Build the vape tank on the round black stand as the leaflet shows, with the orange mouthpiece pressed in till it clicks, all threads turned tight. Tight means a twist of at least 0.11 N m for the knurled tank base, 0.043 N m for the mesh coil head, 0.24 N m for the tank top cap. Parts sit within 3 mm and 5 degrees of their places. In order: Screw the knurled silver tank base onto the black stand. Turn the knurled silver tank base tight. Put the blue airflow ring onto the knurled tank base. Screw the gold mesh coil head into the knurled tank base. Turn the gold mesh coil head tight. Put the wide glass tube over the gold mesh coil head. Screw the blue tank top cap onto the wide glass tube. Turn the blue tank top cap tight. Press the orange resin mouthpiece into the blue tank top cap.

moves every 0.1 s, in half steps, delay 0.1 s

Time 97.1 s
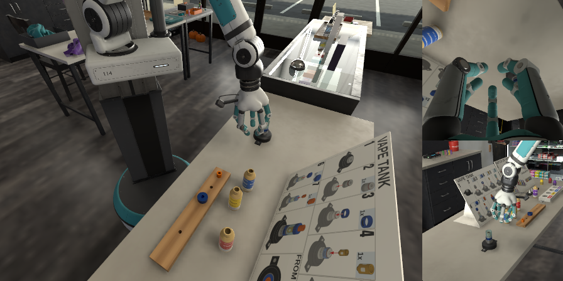C543 R536608380520597490569493572038t500473646i526492646m516522646r484522647l474491647e465470416

R432498427479468496500
R430498423482468503500
R427498419483466509500
R427498419484466511500
R427498419484466513500
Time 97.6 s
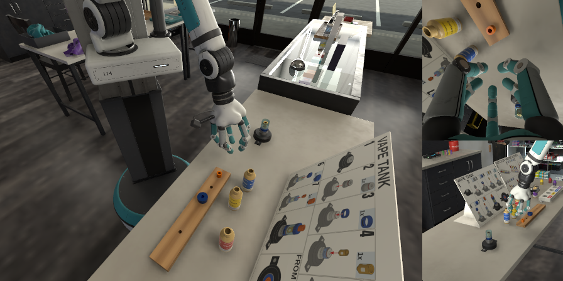C543 R518608359525595481544507590038t500473646i526492646m516522646r484522647l474491647e455466409

R427498419484466515500
R429500421486468515500
R435504428488472512500
R442508437490476510500
R453512449493482507500
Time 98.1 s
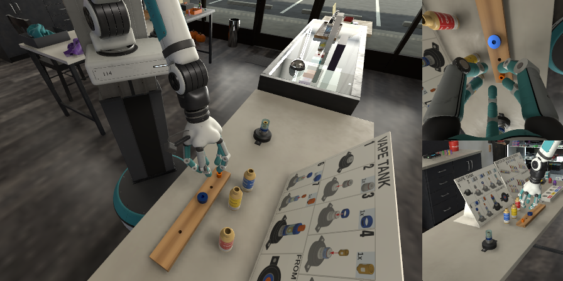C543 R500609338520595476514521597038t500473646i526492646m516522646r484522647l474491647e448467401

R465514461495490507500
R478516477
R488514492
R494506499
R496500501
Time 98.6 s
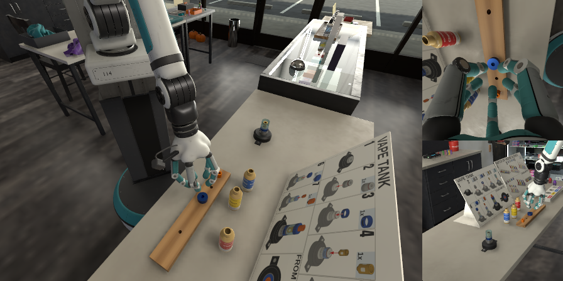C543 R493613330518595475507524597038t500473646i526492646m516522646r484522647l474491647e447470395

hold
hold
R501504496502500502500
R505510491507500503500
R508518486514502510500
R509522484521502515500
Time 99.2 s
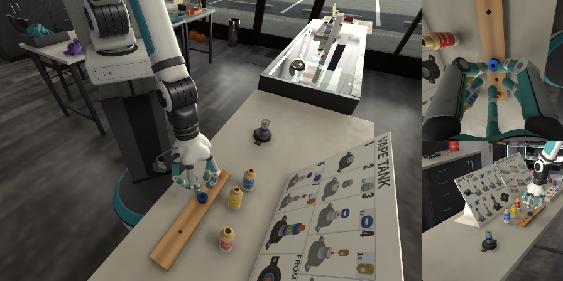C543 R494614329517596477507522597038t500473646i526492646m516522646r484522647l474491647e448472393

R508526486528502520500
R507530491528504520500
R503536493520504513500
R500538498511502506500
R498528500
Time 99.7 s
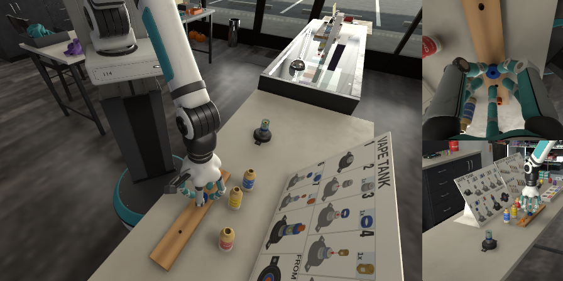C543 R496623326501600498508502600038t500473646i526492646m516522646r484522647l474491647e455484383

R498516500
R498506500
R496500501500500500500
hold
hold
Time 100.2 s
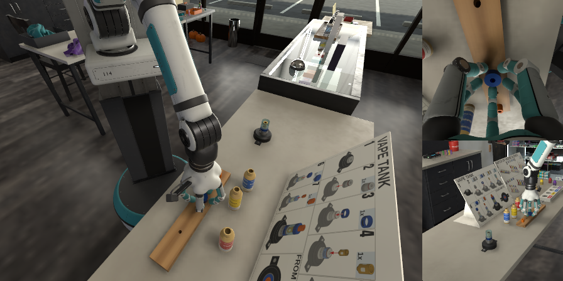C543 R496627326500600500508500600038t500473646i526492646m516522646r484522647l474491647e456488381

R498498502t500501500i499500500m499499500r501499500l501501500
Rt500504500i495501500m497496500r503496500l505502500
Rt500508500i492502500m495493500r505493500l508503500
Rt500510500i490503500m494492500r503496500l510503500
Rt500504500i495502500m497496500r503496500l505502500
Ri496501498m498497498r503496498l504501498
